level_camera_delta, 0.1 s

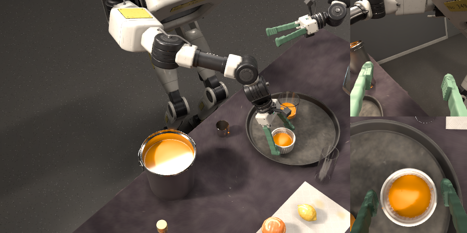R 292 1548 1112, 42 87 -25, -52 0 -85, 114. L 290 1381 1484, -96 19 -22, -12 43 89, 124. Camera 1585, -5 78 63, 100 7 0

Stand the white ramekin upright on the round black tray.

R500500500 L500500500
